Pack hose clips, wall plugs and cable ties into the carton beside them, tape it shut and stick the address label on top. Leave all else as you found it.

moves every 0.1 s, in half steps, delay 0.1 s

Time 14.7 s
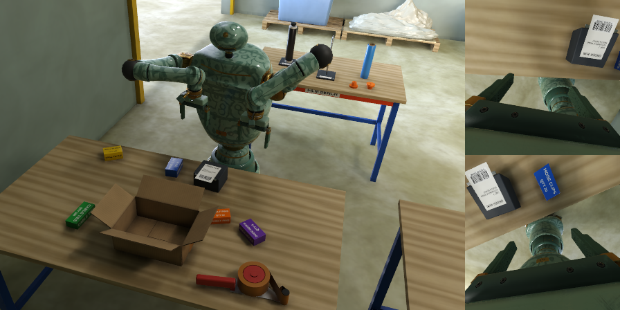C534 R468729651500600500410500543110e400680672 L533733614500600500410500543110e593639631

hold
E490496
E468488
E445480
E435476
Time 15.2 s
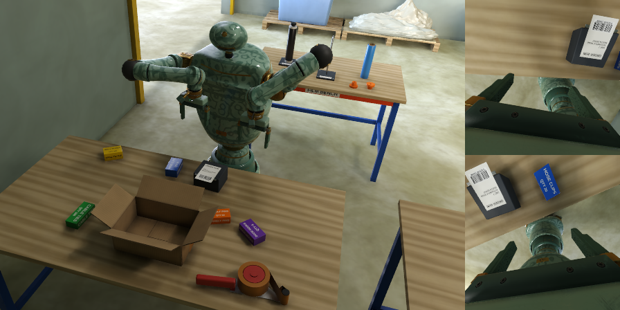C534 R468729651500600500410500543110e400680672 L534733614500600500410500543110e593639631

E446481
hold
hold
hold
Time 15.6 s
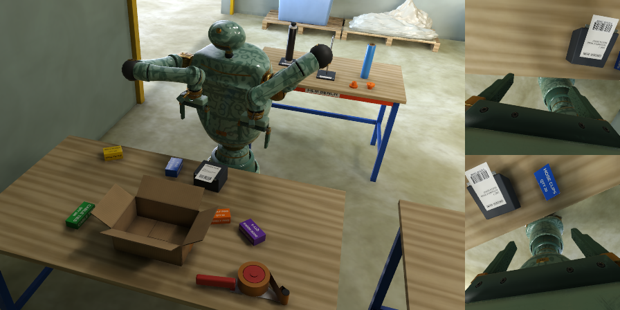C534 R468729651500600500410500543110e400680672 L533733614500600500410500543110e593639631

hold
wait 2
R501500502 L503498501500498500475
R505498506505504493500 L513498496501490502500e527516500
R510498511513508485500 L527496491503480505500e553534503
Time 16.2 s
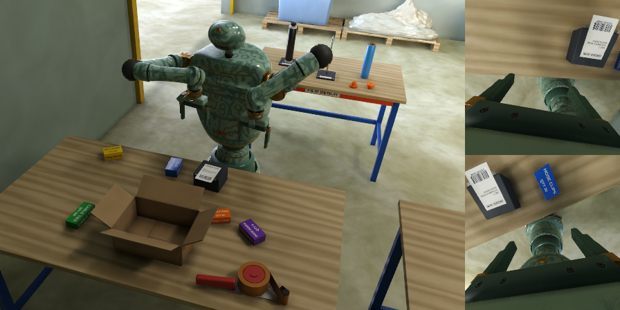C534 R468729652500600500410500543110e400680672 L534732614500600500410500543093e593639631

R514498515522514476500 L539496490505468511500e571540517
R516496519530518465500 L545496491509456513500e578546528
R512492521536524456500 L540500500518446518500e587558533
R508488521542528450500 L533504508523438524500e586572538
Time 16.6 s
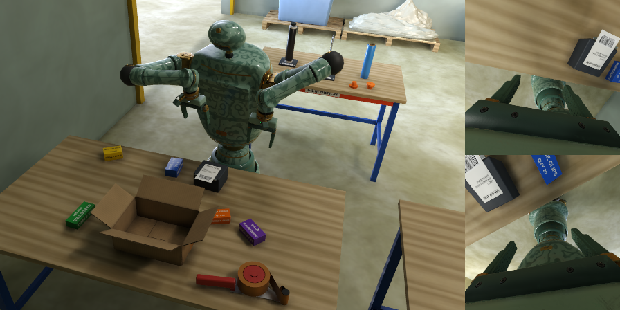C534 R471728655519597514415508553110e396689674 L542732612492600503402492520085e608648634

R502480517545530447500 L518506514529438528500e578578537
R495474513545530447500 L501506520534440532500e560572535
R485466510544530445500 L483504520539444534500
R478458504542530444500 L468500520543448533500
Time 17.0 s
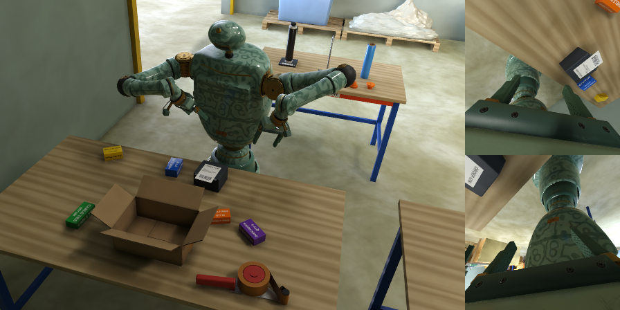C534 R472724658558574534435518574110e389707685 L546733615467593515408472471085e625664642

R470450497541530442500 L454496520547452533500
R460442491541532442500 L446492517550454534500
R449434483538534441500 L439488512552458534500
R441428475536534442500 L436486509556460533500
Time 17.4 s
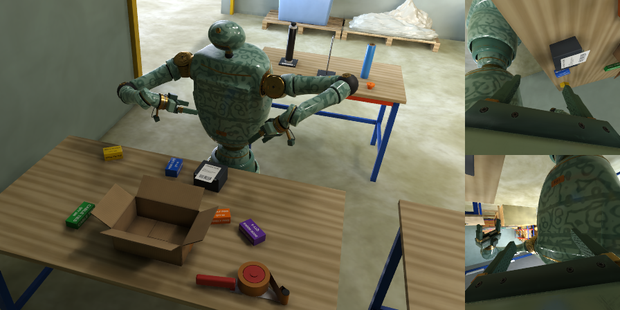C534 R465713658590530533462514591110e384721700 L536733619437573526436469430085e629675644

R431424467536536442500 L431484505559464529500
R420422459534538443500e494520561 L429480501560466526500
R410420453534538443500e495512554 L428480495562468523500
R401420448536538442500e497510548 L429482490566468521500
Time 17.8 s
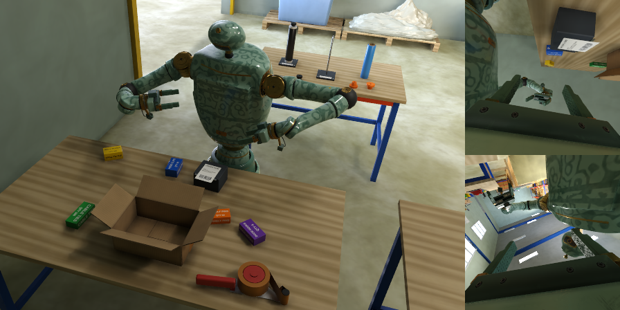C534 R450697651598483508492499600110e382727714 L521730620415543530464495407085e629689638

R391426442536538442500e499508543 L429486486567470518500
R383434439537538444500 L428488484569472513500
R378446437540538445500 L426492481570474510500
R374456433543536446500 L425496479571476508500
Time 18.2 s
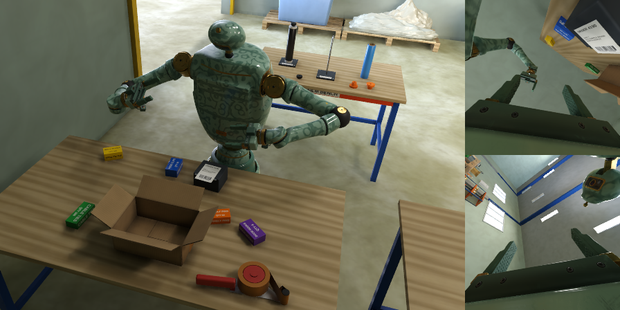C534 R426681639580447472513470595110e382728724 L505727617404516524484541410085e624708632

R373472431543536448500 L422500478571476503500
R374488433546538449500e494492521 L422504478571478499500
R375506436547538450500e494490521 L423510480572478496500
R376520443548538452500 L421516481573478493500
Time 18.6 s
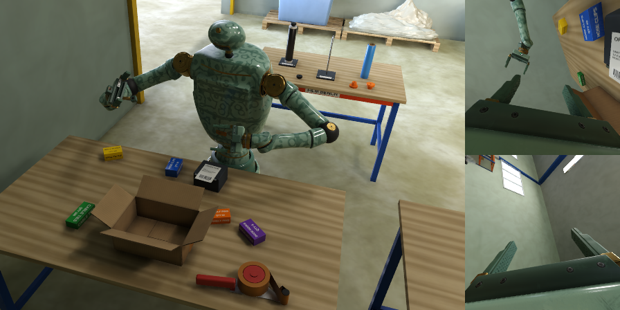C534 R395674622539439431517432571110e381726730 L486728612401502510497586448085e609723622

R377532453549540454500 L422520482572478492500
R378542464549544454500 L423524484572478487500
R381548480546546453500 L425528488570476484500
R386552500542546453500 L428532489569474482500
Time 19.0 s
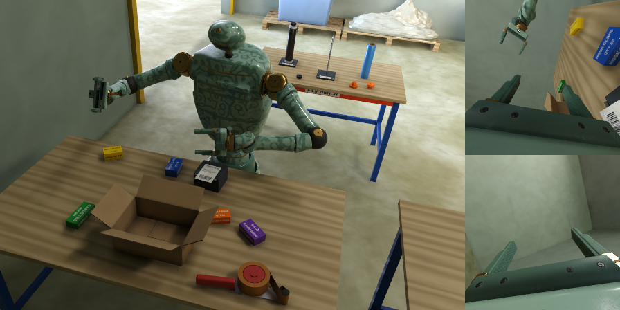C534 R371680613501458409507410542110e381727731 L470732608400506498506600495085e597721612

R393554519538546450500 L432534493568474480500e418490464
R402558532534544448500 L438534497567472478500e417494472
R422562545533542444500 L443534501565468477500e416496479
R443566552531538440500 L450534502563464478500e417500485
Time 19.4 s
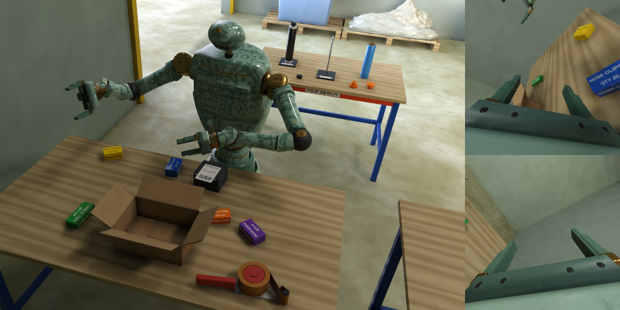C534 R348693616461493408480403516110e384733727 L455739607404524486515586548085e579719604

R467570556529532437500e490484503 L458534505561460479500
R491576558530526434500e486474512 L463532507558458478500
R514576560533520435500 L471528510557456479500
R537574562535514434500 L478528513555452480500
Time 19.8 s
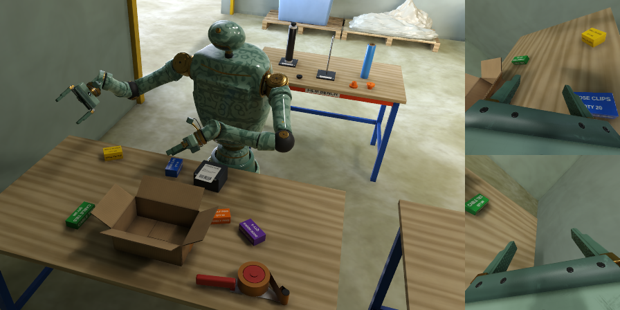C534 R339709628448535422440420505110e383731728 L445747607416548476505553585085e561720602

R558568565535508434500 L486528516552448479500
R573558567535504434500 L493526521550444480500
R578544564534500441500 L498522528547442482500
R577530558529496450500 L502520532544440481500e432490516
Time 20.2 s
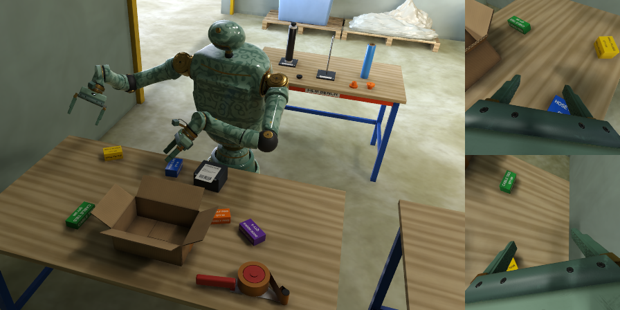C534 R350725641471574439409459495110e380723734 L441753611435570470474516595085e545722605

R568518549524494457500 L507518537541438480500e434482515
R556510542519494466500 L512518543540438481500e437480517
R542504531515494475500 L516516550537438480500
R530500521510496484500 L519510557534438479500e443458515
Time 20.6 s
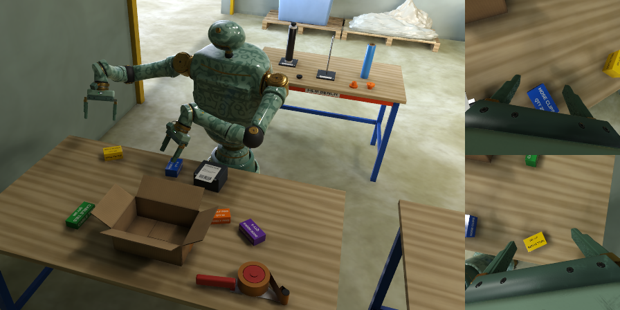C534 R364730652498589454401491487110e377715741 L442758619460587472434494575085e531719608

R516498510505498491500 L522508558530442479500e448452512
R506498504 L520506555523448480500
L518504547518458482500
L516500541515466486500
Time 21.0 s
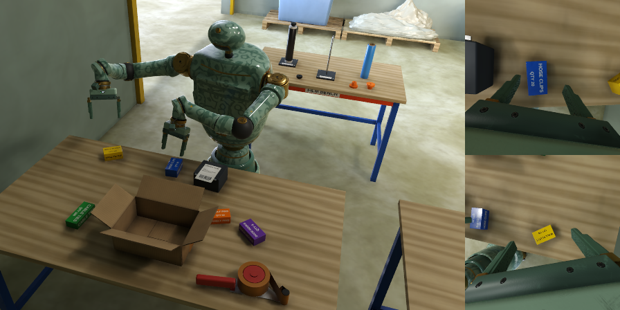C534 R368730655506591458401500485110e377713742 L446760632485597480408494538085e519710612

L511500532510476488500
L509500522505484493500
L505500511503492496500
hold
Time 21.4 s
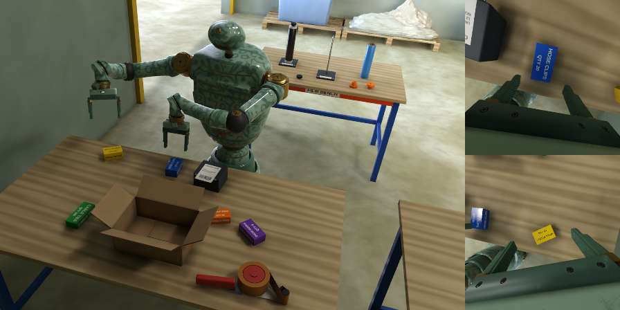C534 R368730655506591458401500485110e377713742 L449760639497599485402500519085e515706614

hold
L500500500503502501500
hold
hold
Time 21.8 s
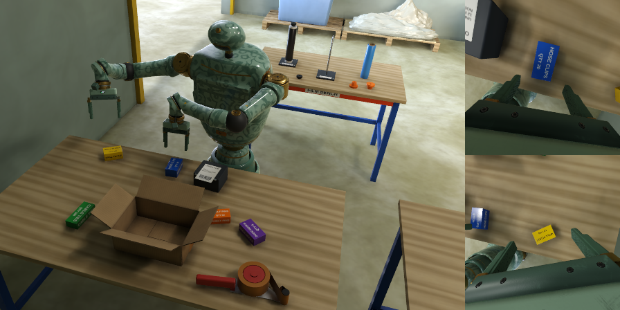C534 R368730655506590458401500485110e377713742 L449760639498599487402500518085e515706614

hold
hold
L497518484
L494540470
L493552463
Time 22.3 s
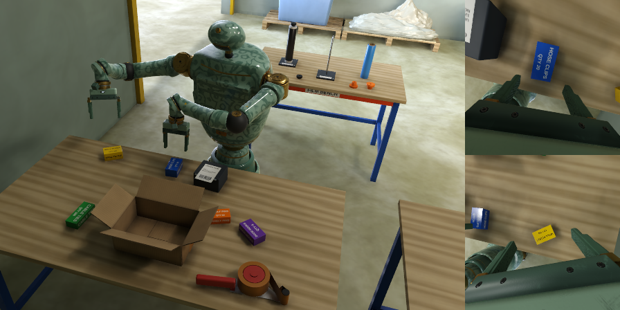C534 R368730655506590458401500485110e377713742 L448762637497599487402500519085e515707614

L494554465498500501500e511548508
L495552476
L497548486
L498544492
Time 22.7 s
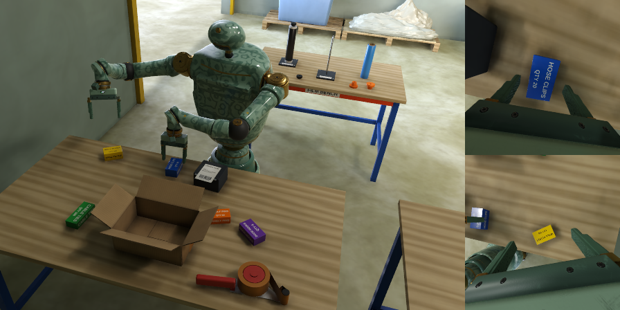C534 R368730655506590458401500485110e377712742 L447773630498599487402500519085e517716615

L497536495
L499520498
hold
hold
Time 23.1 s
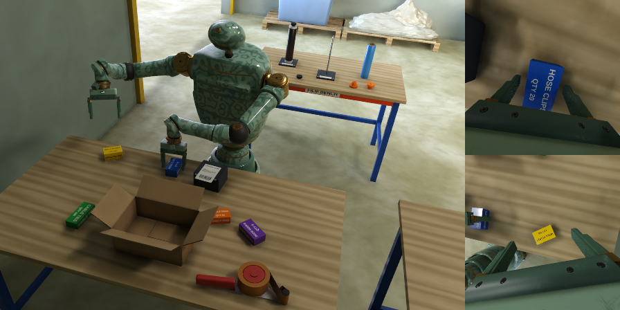C534 R368730655506591458401500485110e377712742 L447781629498599486402500519085e518721617

L500498500500500500471
hold
hold
hold
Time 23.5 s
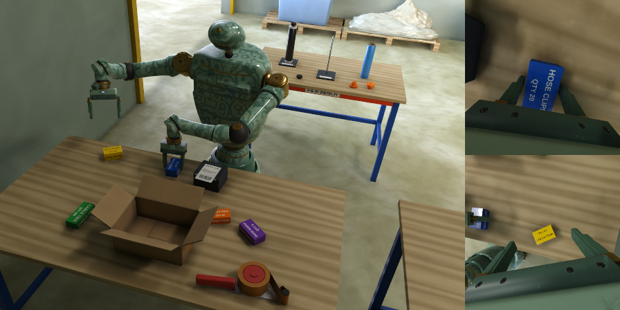C534 R368730655506590458401500485110e377712742 L447781629498599486402500519056e518721617

hold
hold
L503500501
L503500501500500500497
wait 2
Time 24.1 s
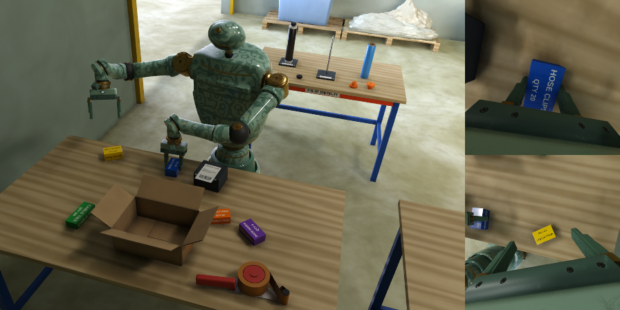C534 R368730655506590458401500485110e377712742 L447781629498599486402500519055e518721617

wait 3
L507474492498500501497
L518446482
L536422465500496500500
L553408445
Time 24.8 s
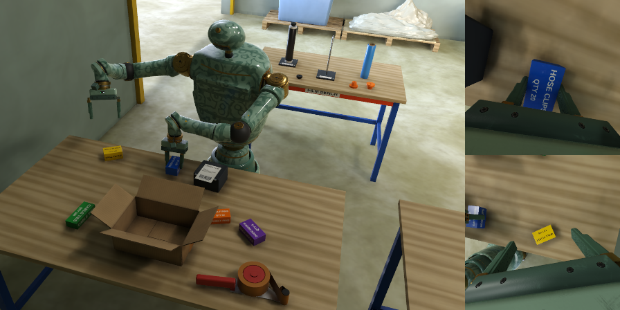C534 R368730655506590458401500485110e377712742 L448776627497599486402500519055e519718614

L564402435500496500500
L565400433500496500500
L567400432500496500500e569440464
L568404429500496500500
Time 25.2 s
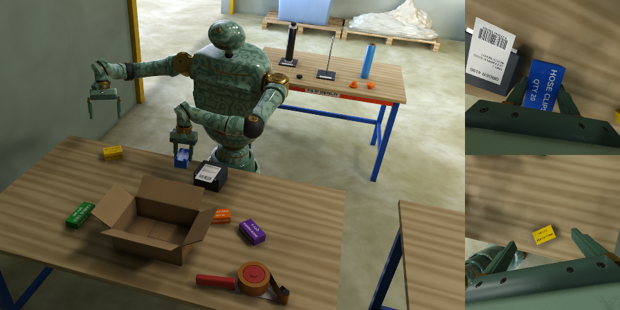C534 R368730655506590458401500485110e377712742 L461756614497599486401499516054e533704604

L574416424499494498500
L579428417499494498500
L585450409e581482489
L588472406500496500500e581502494
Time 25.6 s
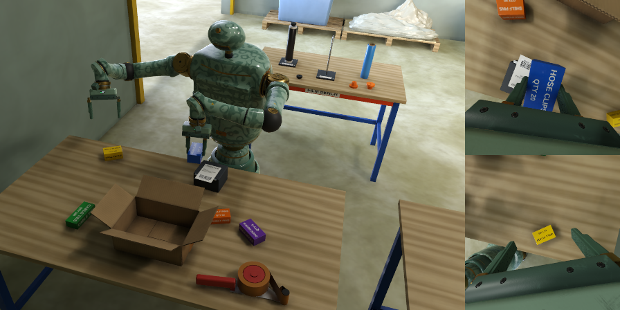C534 R368730655506590458401500485110e377713742 L477738597498599486401499512054e549693599

L592480402500494500500e580506499
L593482403
L591480404499496498500
L589476405499494498500
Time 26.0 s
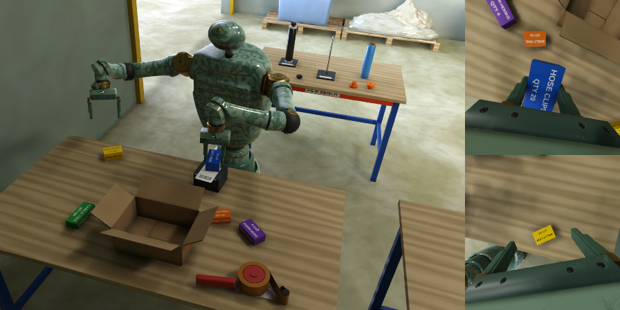C534 R368730655506590458401500485110e377712742 L497733576498599486400499510054e567694598

L588474403
L589472405498496501500
L589472405498494501500e520500504
L589472405e504498500
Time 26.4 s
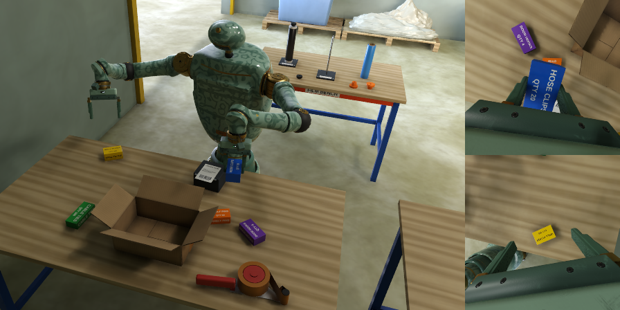C534 R368730655506590458401500485110e377712742 L516729555499599487400499506054e576693599

L581474411497496499500
L570476424497496499500
L552480443
L533486464497498499500
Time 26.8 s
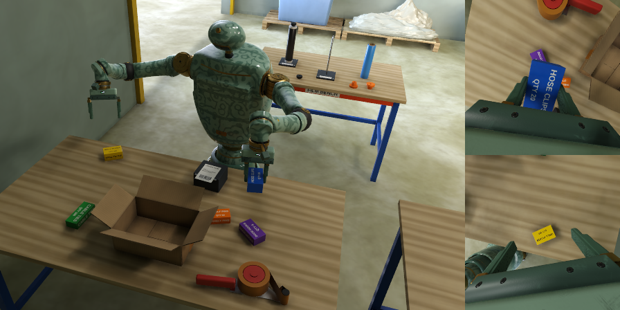C534 R368730655506590458401500485110e377713742 L534724536499599487400499503054e575692599

L516492483
hold
L500496500
hold
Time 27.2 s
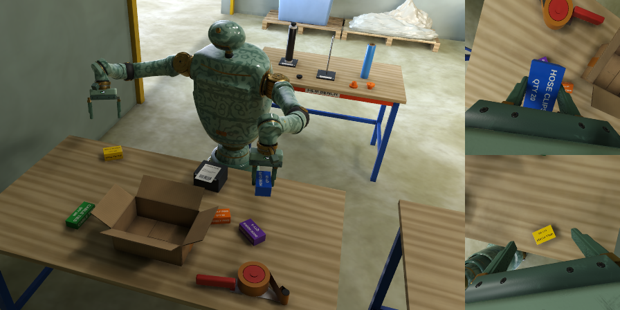C534 R368730655506591458401500485110e377713742 L539722531499599486400500502054e573691599

R500500500 L500498500
R502512499502500499500e495484507 L500510500e498512496
R500530500e491478518 L498530501502500499500e501530493
R498542501e492492520 L499544498e508542489
R500544500e494508514 L499544498e514546488
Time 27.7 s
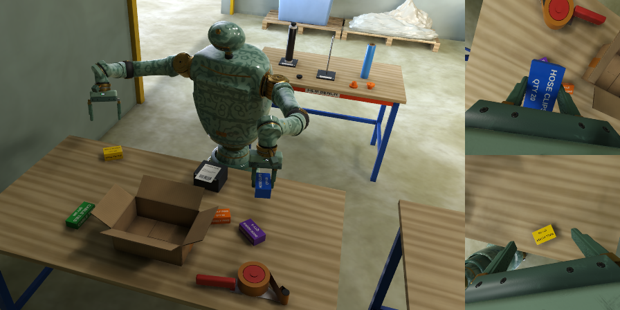C534 R369734655506591459401500485110e376710744 L539726531500599486400500502054e573694598

R501534502e494514510 L501532502e517540489
R500518504e497510508 L503514505e517524494
R500502504498500501500 L503498505498500501500e510506497
R502496504 Le505498502
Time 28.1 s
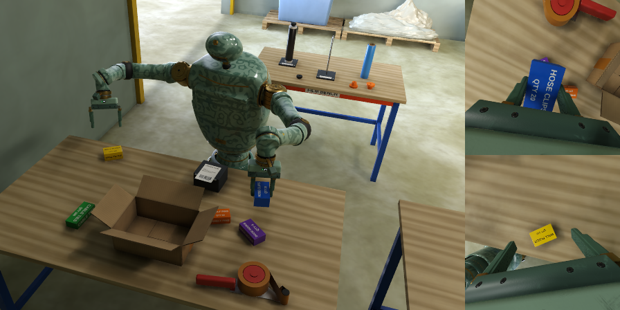C534 R368742655506591459401500485110e375712746 L539734531500599486400500502054e577702596

hold
hold
hold
hold
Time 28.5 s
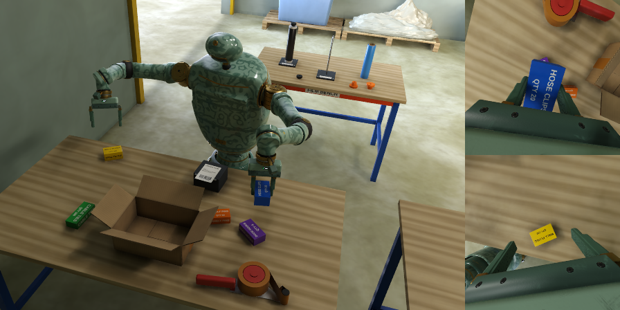C534 R369741655506591458401500485110e375712747 L539733531500599485400500502054e578702596

B502497498
B505494495
B508490493
B511487490
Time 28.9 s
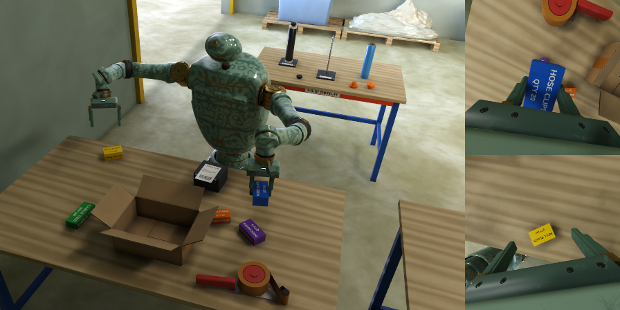C534 R367741656506591458401500486110e374712747 L537733531499599486400500503054e575702595

B513484488
B515481486
B517478484
B519476482
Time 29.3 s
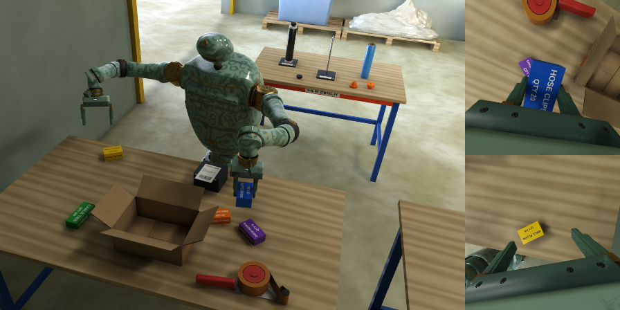C534 R356741659504591458401500489110e366712750 L521734528499599486400500506054e562702592

B520474481
B521472480
B522471480
B523471479
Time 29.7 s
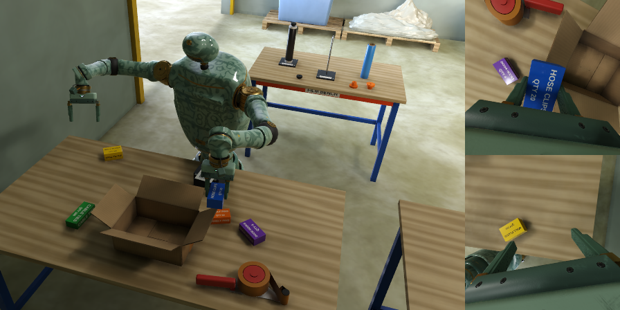C534 R338741666502591458400500495110e353712756 L495734526498599486401500512054e540702586

B523471479
B522472479
B521473480
B520474481
